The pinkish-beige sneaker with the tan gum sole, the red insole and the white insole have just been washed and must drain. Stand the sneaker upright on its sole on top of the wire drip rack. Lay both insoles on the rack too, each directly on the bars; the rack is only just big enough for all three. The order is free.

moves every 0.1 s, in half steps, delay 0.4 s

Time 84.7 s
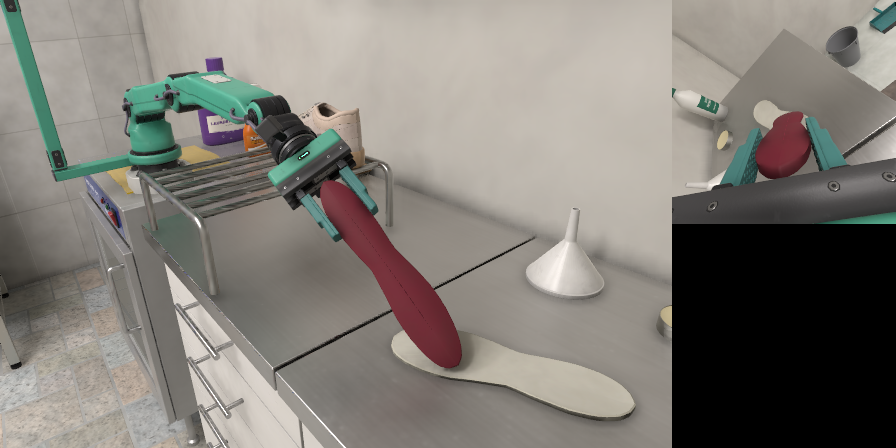C525 R503566389553547429417547470049

R520552496485500479500
R514546499490500485500
R508536501
R504524502500500497500
R500520503
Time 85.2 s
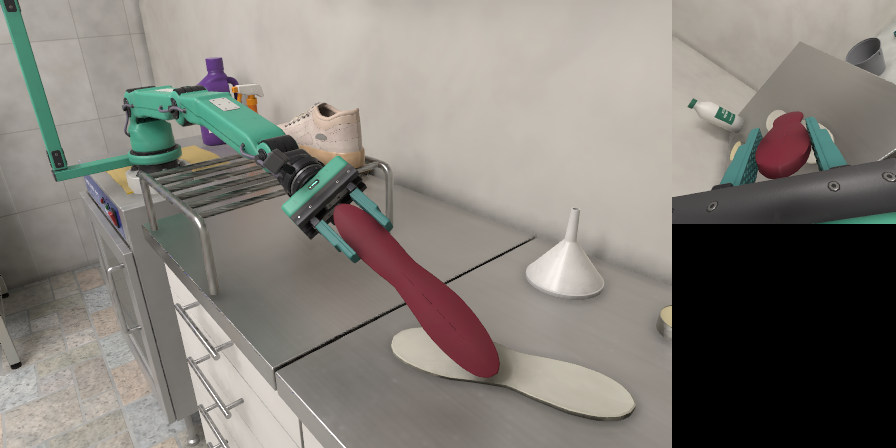C525 R508572387558530424425556464049

R498512501
R498508501501500502500
R500504500501500502500
R500502500
hold
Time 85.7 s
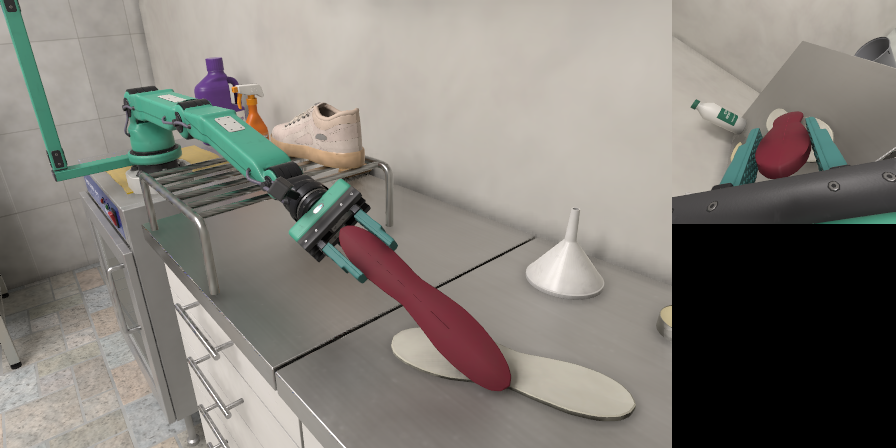C525 R509579387559525424428558463049

hold
R501500502503500500500
R503498503
R504492507508500501500
R503488510514500501500
R504482515518500503500
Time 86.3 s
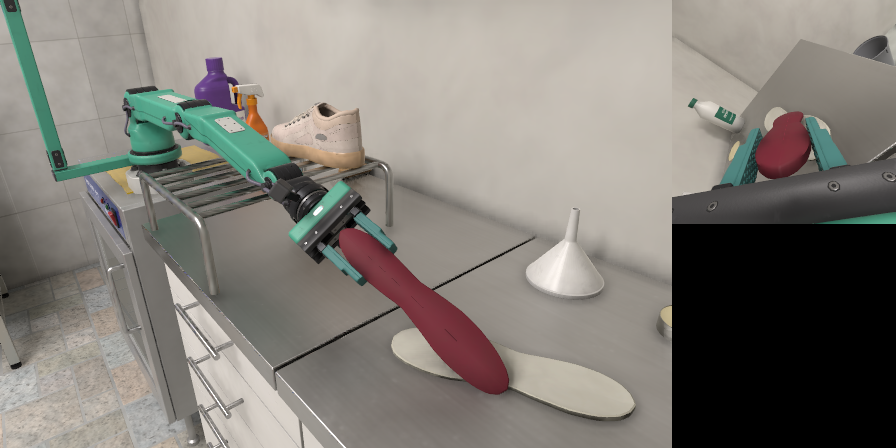C525 R509580387559526424427558463049

R503480516519502505500
R504478517519502505500
R502478519519502505500
R502480519517502505500
R500482518517502505500
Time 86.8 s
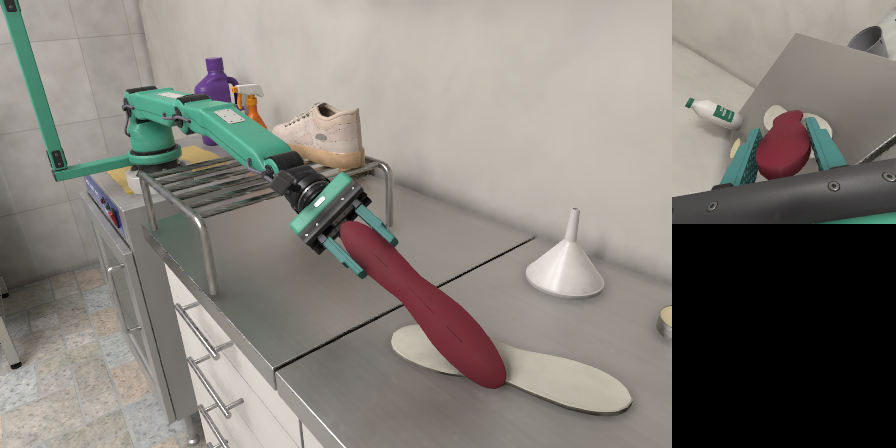C525 R510578389558533426426560468049

R501484520515500506500
R501484520514502504500
R501484520514500504500
R501484520514502504500
R501486520514502504500
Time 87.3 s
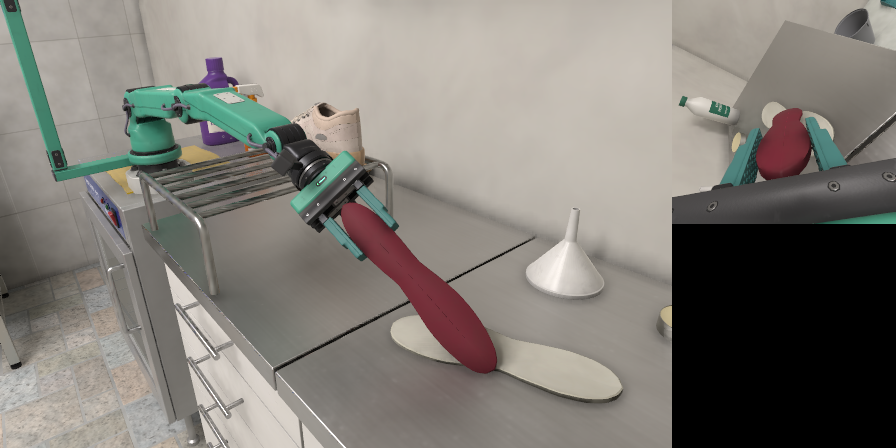C525 R510574392556544430424561477049

R501488520513500503500
R501490517510500502500
R500494513507500502500
hold
hold
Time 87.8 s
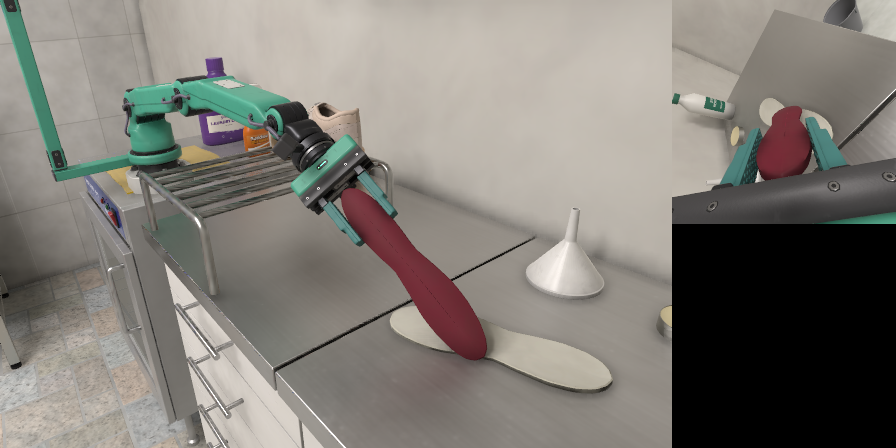C525 R510571396554552434422560484049

hold
R501500502
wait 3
R501496502502500499500
R501490502503502497500
R502480506505504493500
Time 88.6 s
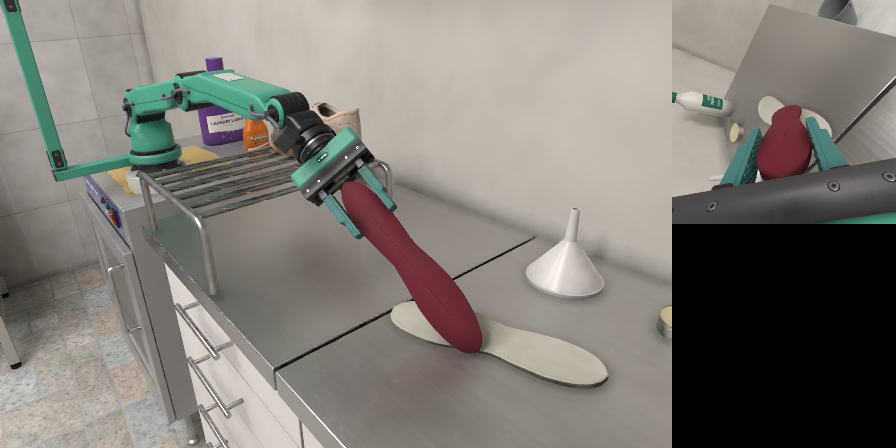C525 R510570398553555436421560486049

R506472511508506491500
R511470517514510486500
R515476521519514482500
R516484526525518477500
R516492526529522476500
R516498526533524473500
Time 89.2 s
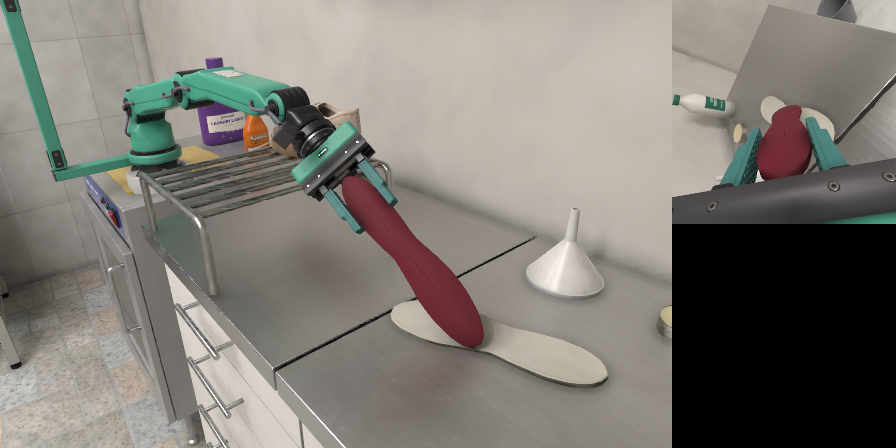C525 R510566399554555436423563490049

R517502527533526473500
R517504530533526473500
R517506530534526475500
R517512530532526476500
R517516527531526478500
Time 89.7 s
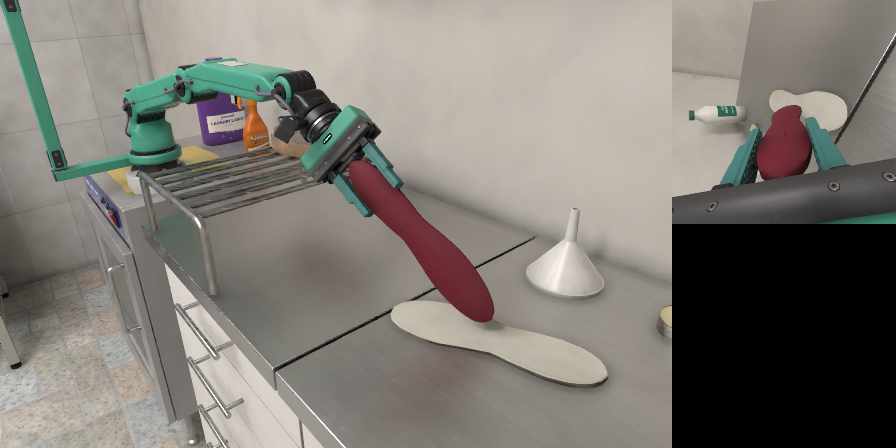C525 R513564404554558439433573511049

R516522526525520483500
R514526520520514489500
R509530511
R503528503
R495516497501500502500
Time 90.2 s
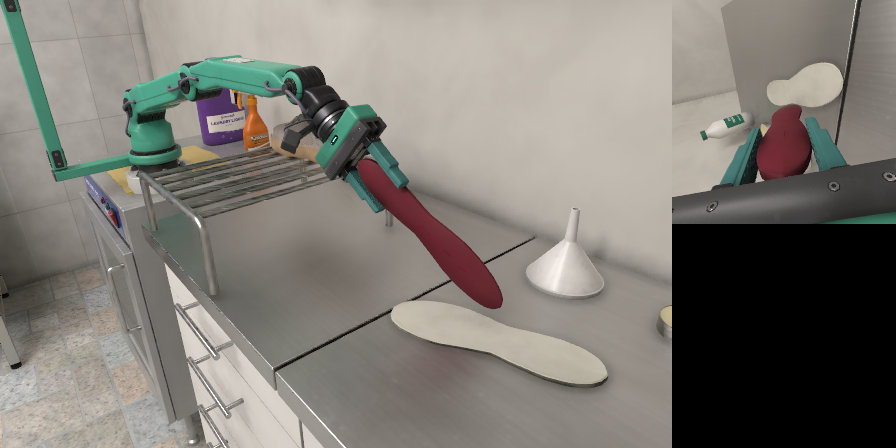C525 R516566409553562443451578540049

R487506493501500504500
R480496488499498506500
R477494488499498506500
R473492486499500506500
R470492486501500507500
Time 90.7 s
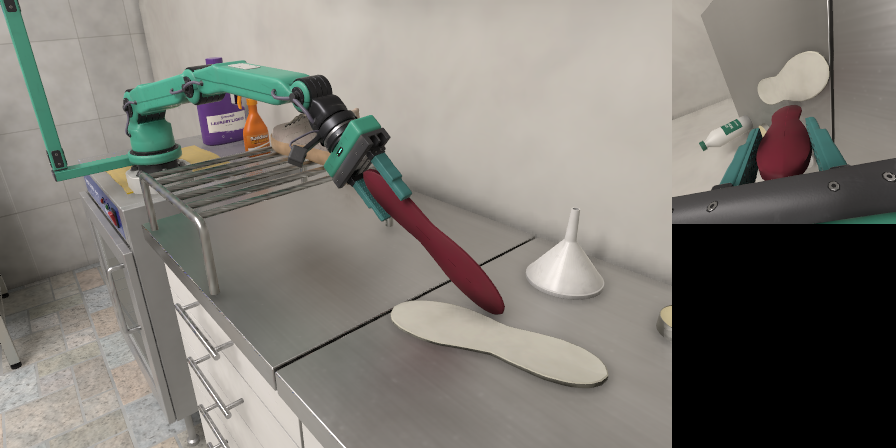C525 R518571412553565445457576549049

R467492485501500507500
R467492485502500509500
R466490487
R466490487504502507500
R464490488504502507500
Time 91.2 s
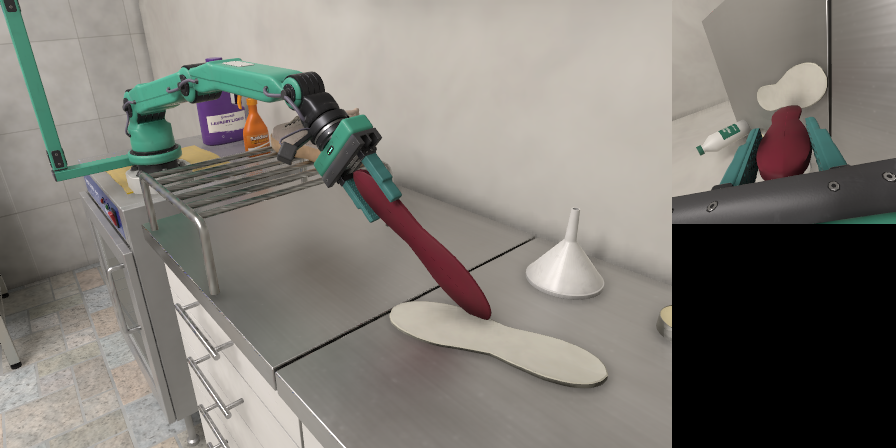C525 R513570409550567445454574549049

R466490487504502507500
R466492487502500506500
R467492488502500506500
R472494492502500506500
R479496494
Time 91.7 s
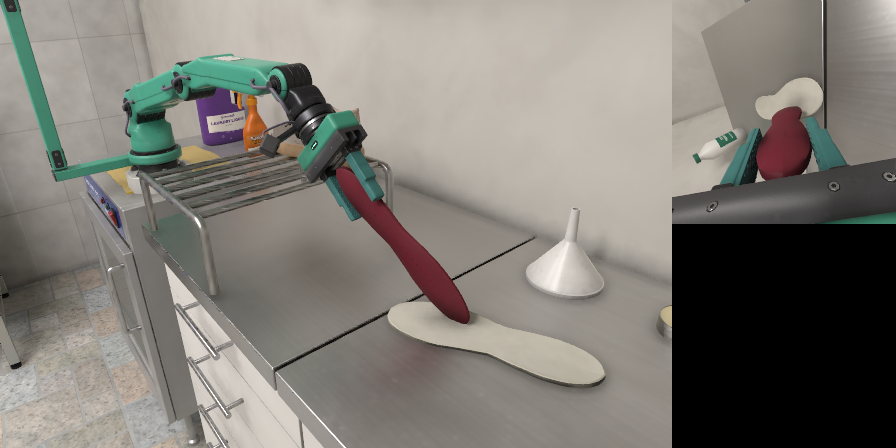C525 R506568406546571446450570551049

hold
hold
hold
hold
R499500498
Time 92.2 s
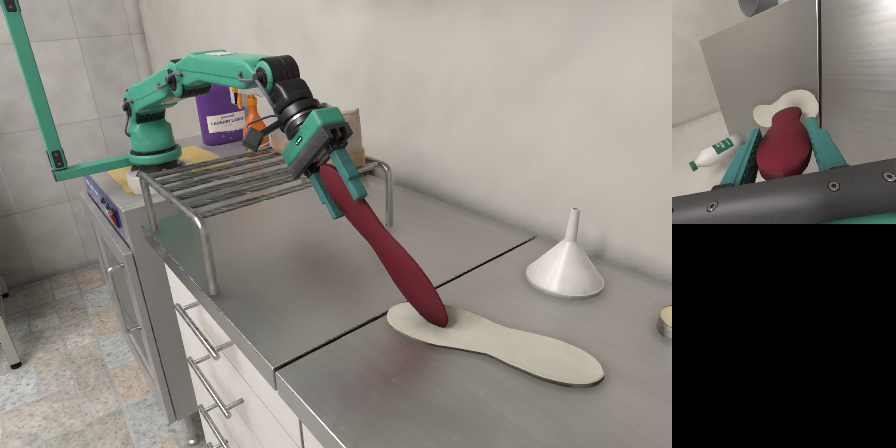C525 R501566404543573447448568552049

R499498498
R500494500
R503488503500502497500
R511480507501502494500
R520478512502506490500
R531482516504510486500
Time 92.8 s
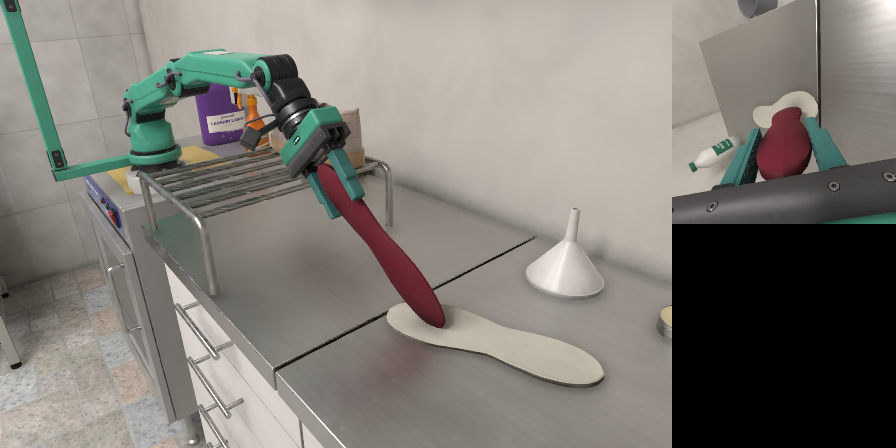C525 R500566404542574447447568552049

R539492520509516480500
R545506523514522473500
R546514525517528470500
R541522526522530470500
R539526522521528472500
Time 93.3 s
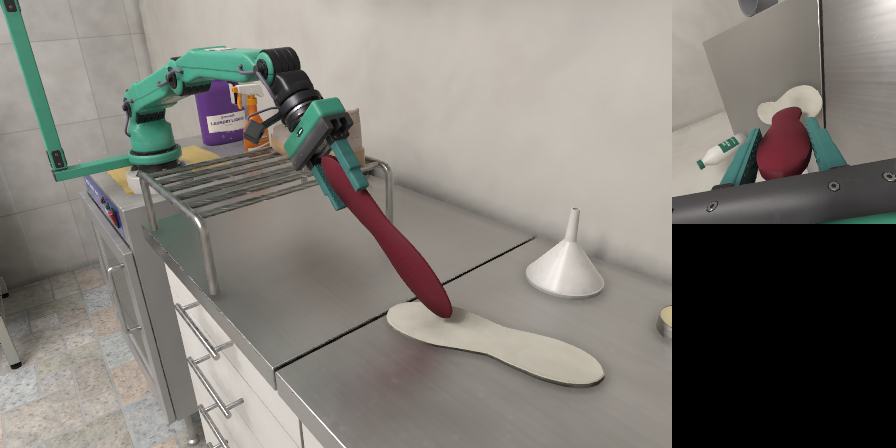C525 R502563406544572447452569554049

R535532521518522478500
R527536514511514486500
R520534509
R511532504503502497500
R507528502
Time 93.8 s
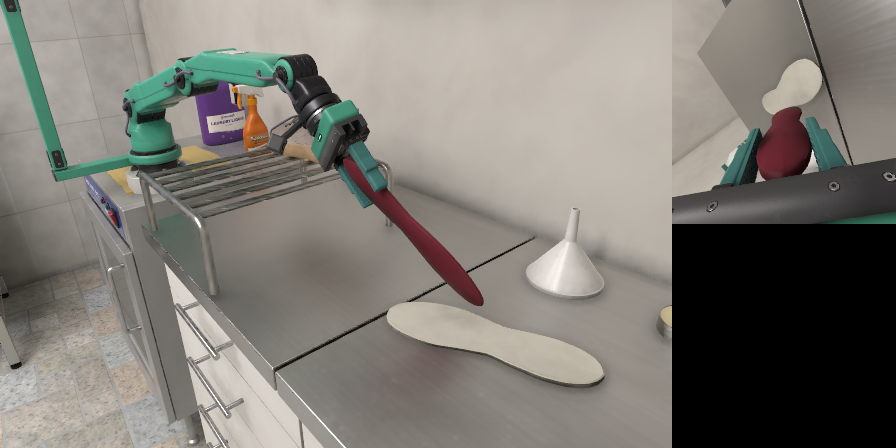C525 R512566411548570447479568571049

R503522500
R503514500
R500508500
R500504500
hold
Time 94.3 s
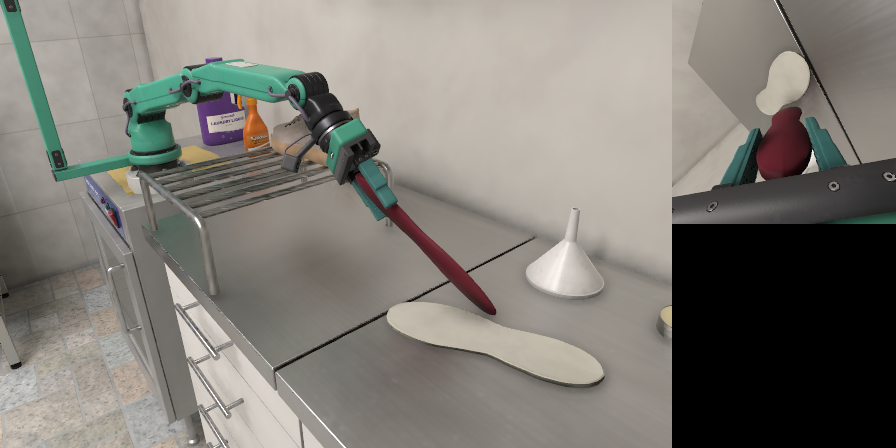C525 R515572412549570448486566574049

hold
hold
R496502498
R493502498501500502500
R487500493501500504500
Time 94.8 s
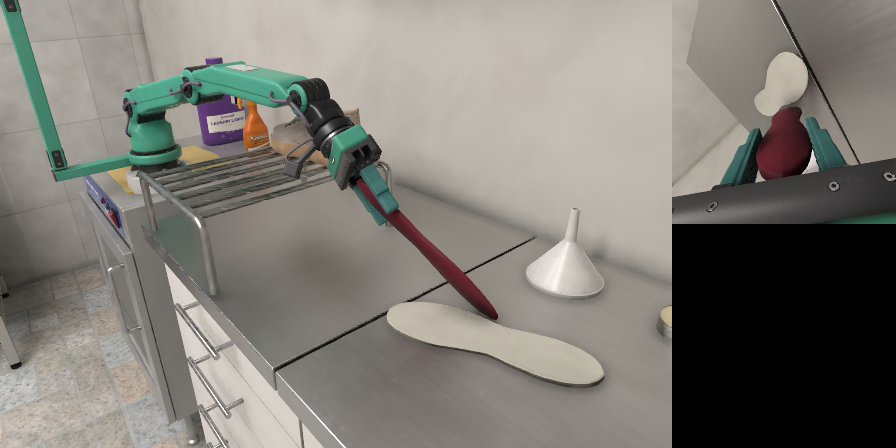C525 R515574412550569448486566574049

R480498488
R473494486502500506500
R470494486502500506500
R467492485501500507500
R466490484501500507500
R465490482502502506500
R466490484502502506500
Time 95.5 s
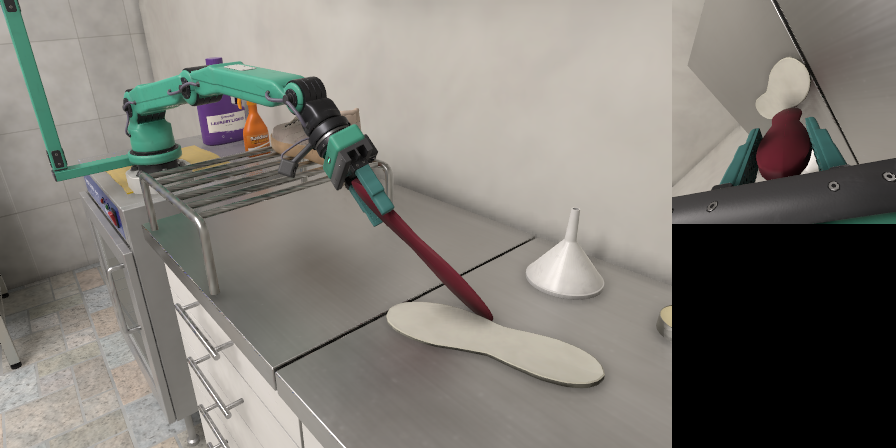C525 R513574411548570448484565574049

R466490484502502506500
R465492485502502506500
R463492483502502506500
R463492486502502506500
R464492488502502506500
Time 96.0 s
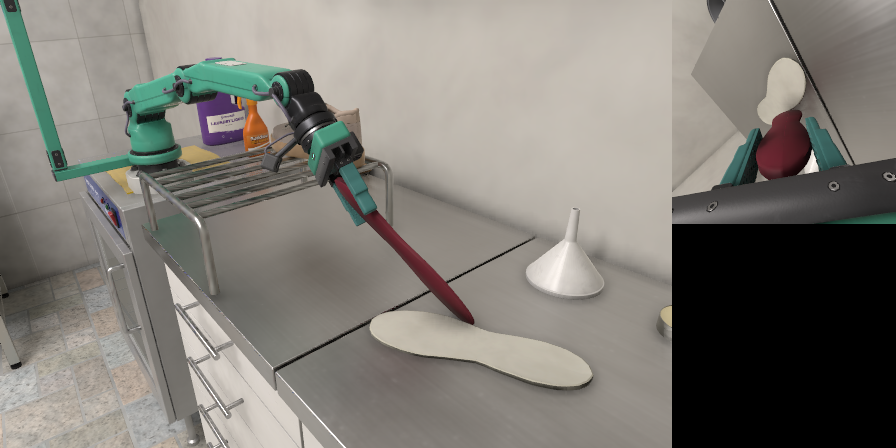C525 R506572408544573448482564575049

R466492487502502506500
R473494489502502506500
R480496491
hold
hold
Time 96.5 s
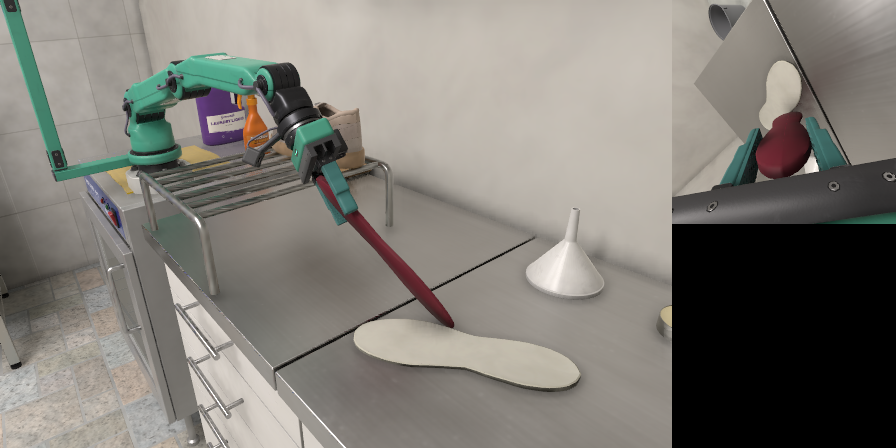C525 R499570405541576449480562576049

hold
R497500500
hold
hold
hold
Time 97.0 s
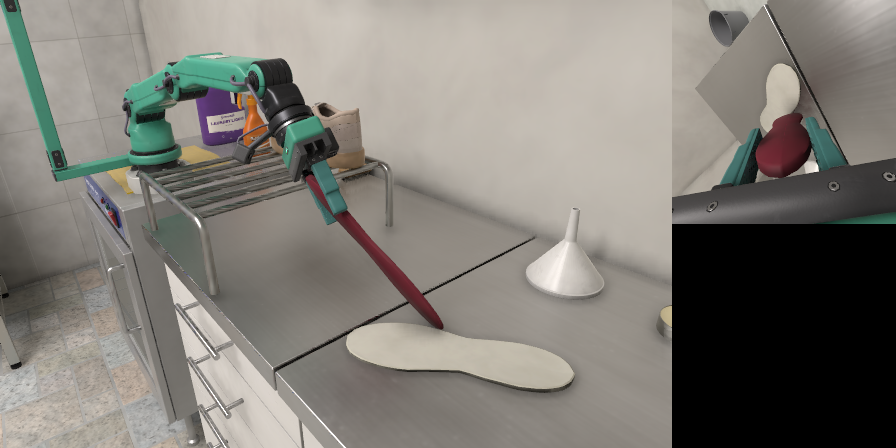C525 R496569404539577450480561577049

hold
R496500498
R493500495
R487500493501502502500
R482498491500500503500
R481492490498498504500
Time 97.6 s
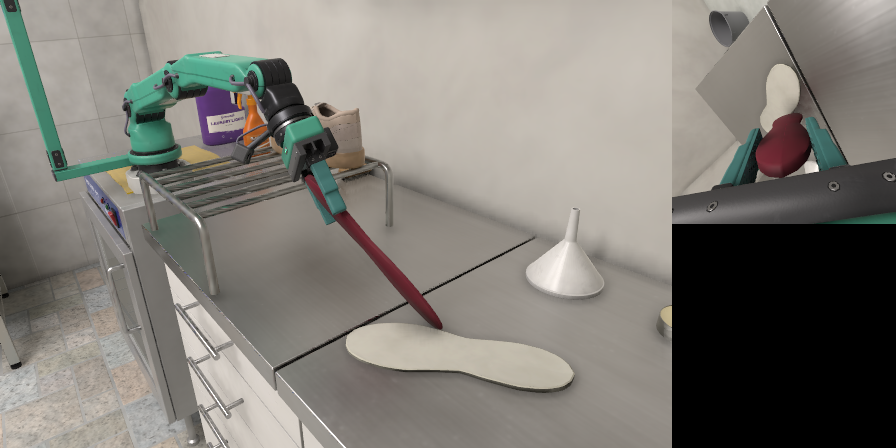C525 R496569404539577450480561577049

R483484488494496505500
R489476483488492504500
R497472477483486504500
R502474470474478509500
R505480462465470513500
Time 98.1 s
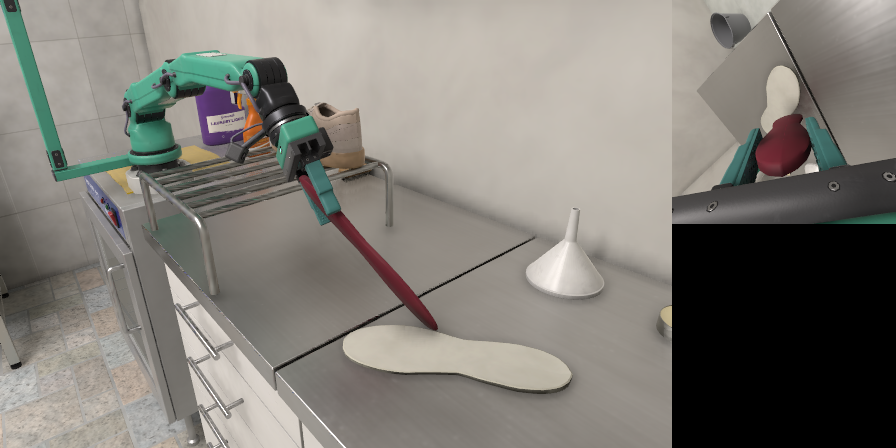C525 R493569402538577449478561576049

R506486459457462520500
R507490458452458524500
R508494460450458528500
R509494464450460530500
R510496468451460532500
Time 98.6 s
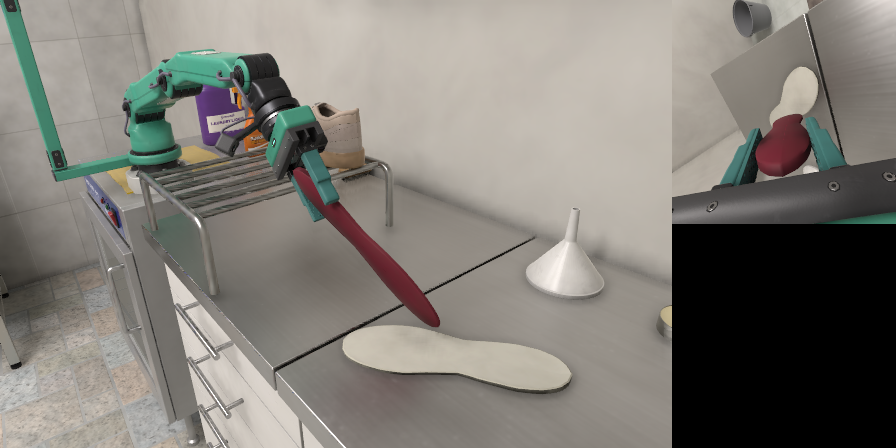C525 R493564397541571443465570562049

R511496473453462534500
R514498479454464535500
R515500483454464535500
R516508485453466538500
R517516486455468537500
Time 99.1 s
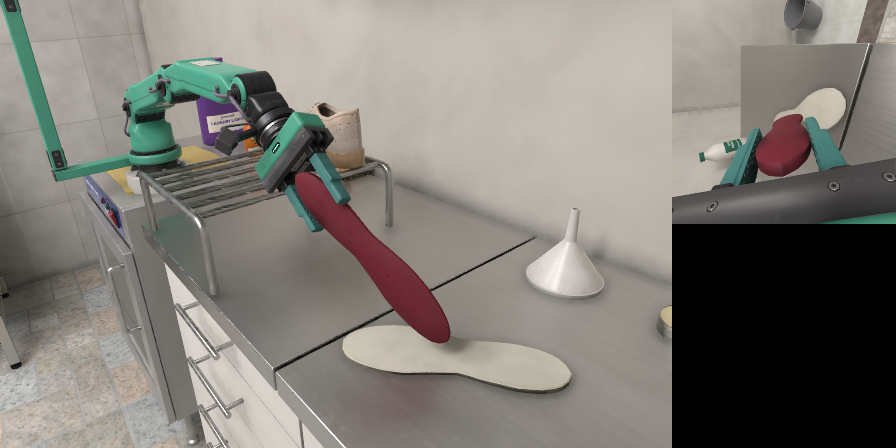C525 R495563390547558434437575521049

R516524487461474532500
R512530490471480524500
R508532494
R505530496
R502522499
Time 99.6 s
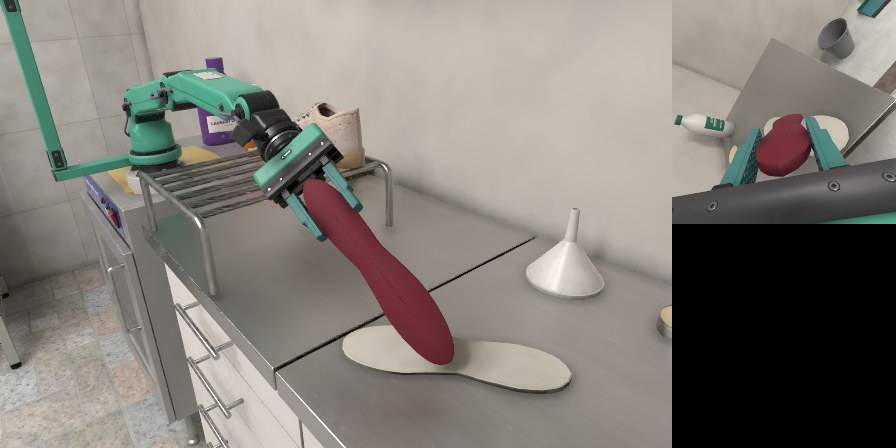C525 R498564386551548428420557481049

R500514500
R500508500
hold
hold
hold
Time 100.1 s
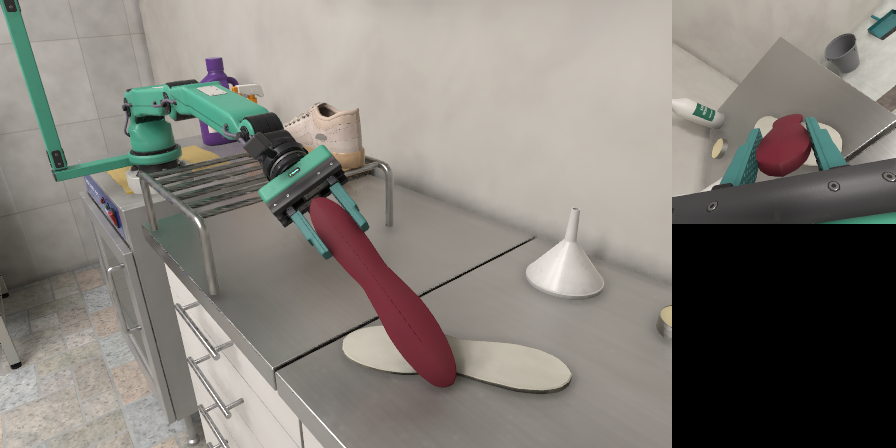C525 R499570385552545427417548471049

R501500502
R503500503
R505496509501498502500
R507494512505498503500
R507492515508498504500
R504490517509500505500
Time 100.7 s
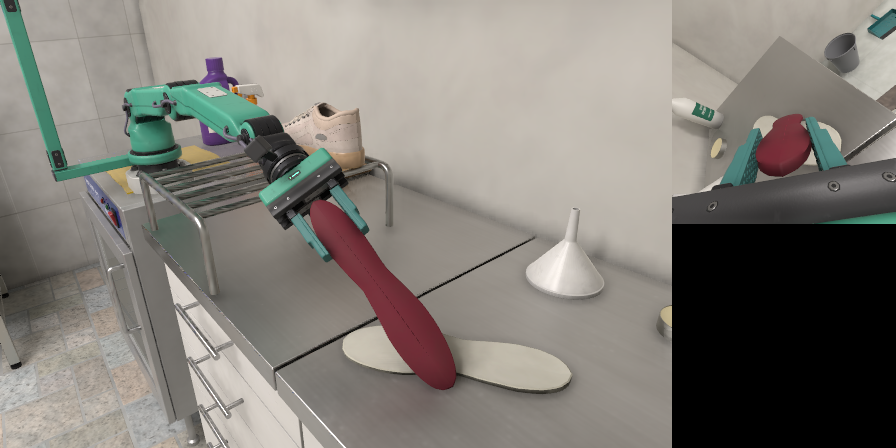C525 R499571385552545427417548471049

R502490519511500504500
R499488521512500506500
R498488520515502503500
R496488521515504503500
R494486521517504502500
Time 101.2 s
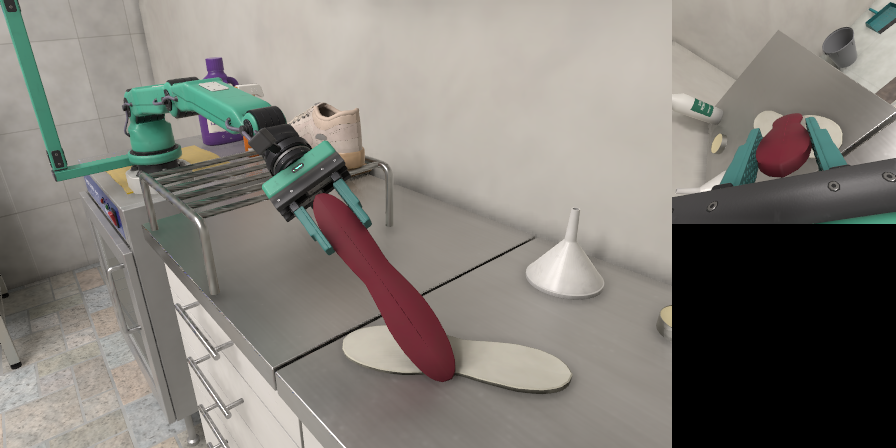C525 R500569387551549430416547472049

R492486522517504502500
R492488522517504502500
R492488522517504502500
R493488523515504503500
R493488523515504503500
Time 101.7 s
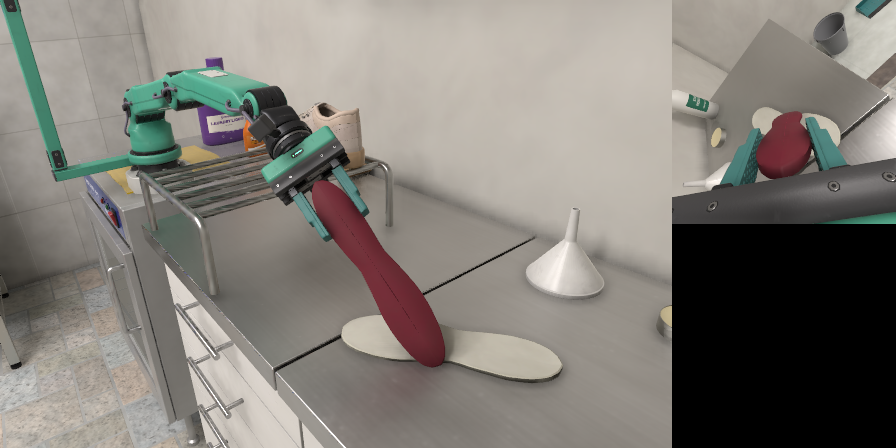C525 R499567391549557434415548479049

R493490523514504504500
R495492522513504503500
R495492519510502502500
R499494514507502502500
hold
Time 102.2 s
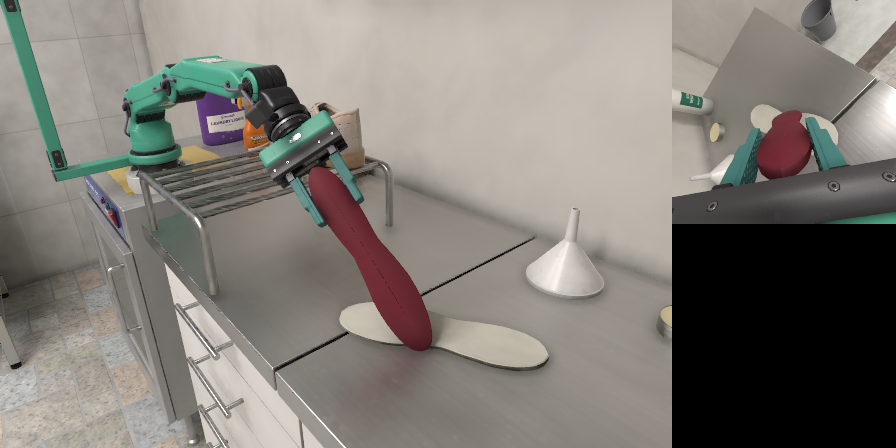C525 R498564396545565439413548487049

hold
hold
hold
hold
R500500503503500500500
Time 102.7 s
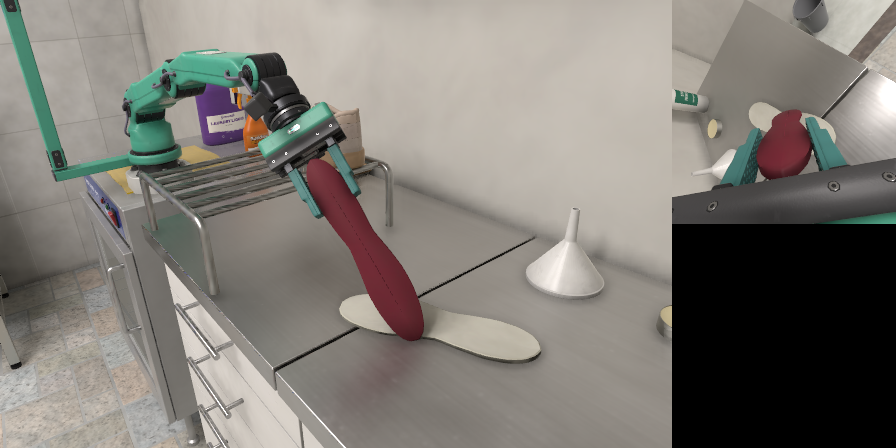C525 R497563399543569443412547491049

R499498506
R499498511506502501500
R498494517508502501500
R499494521511504501500
R499492524511504501500
R499492524511504501500
R499492524511504501500
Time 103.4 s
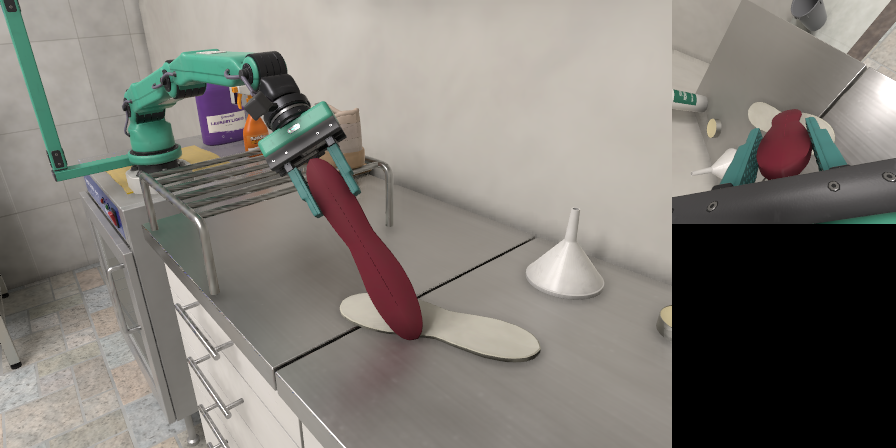C525 R497563400543570443412547492049

R500494526513504503500
R500494526513504503500
R501494527511504501500
R500496526511504501500
R502496522508504501500
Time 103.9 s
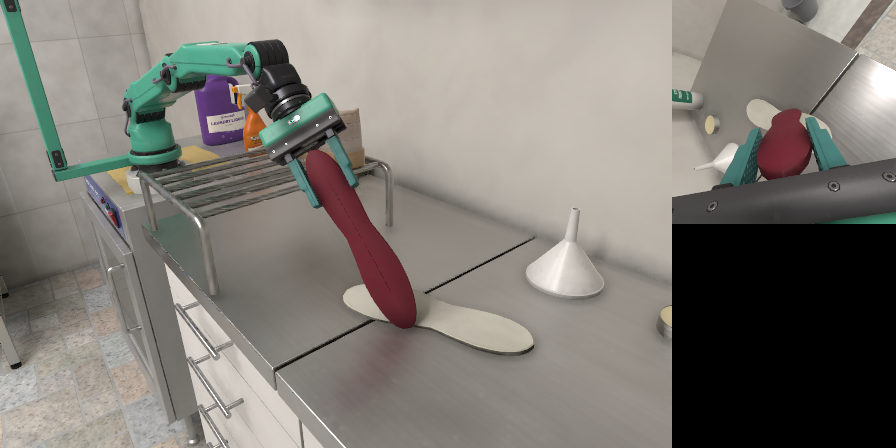C525 R496561404541575448412547498049

R500498516508502501500
hold
R501500504503500500500
hold
hold
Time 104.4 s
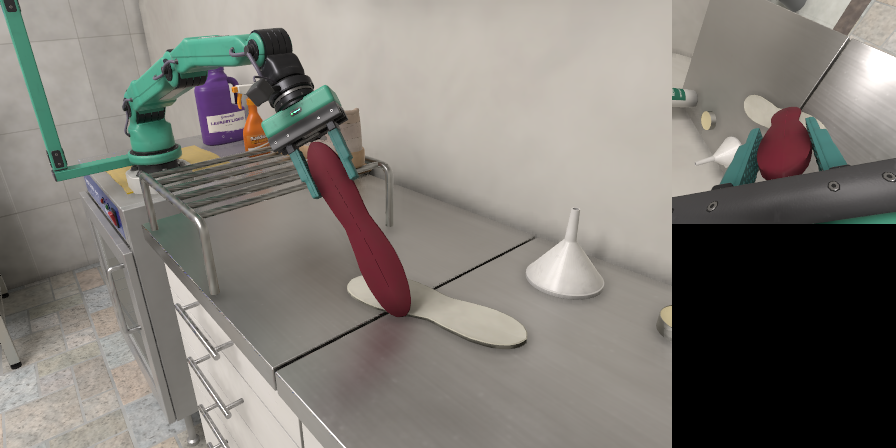C525 R496560409538579452411546504049

hold
hold
hold
hold
R503500503
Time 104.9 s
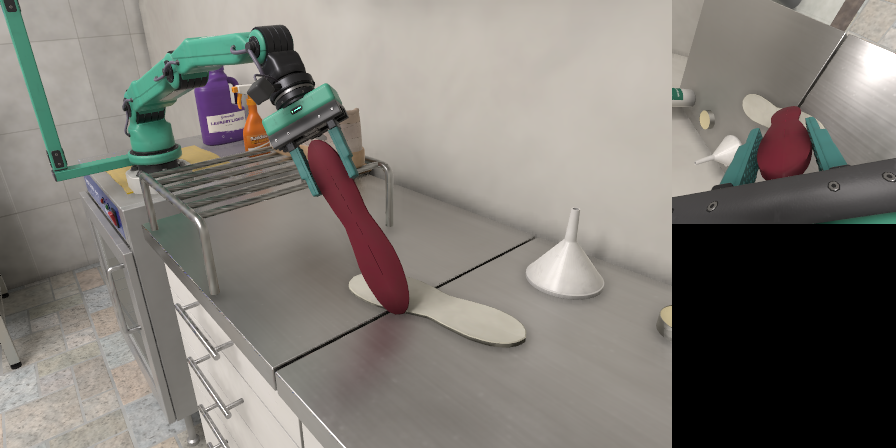C525 R496560410538580453411545506049

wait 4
R500490497497502497500
R496478493494504492500
R489458486492512484500
R480446482490520475500
R469438484491530464500
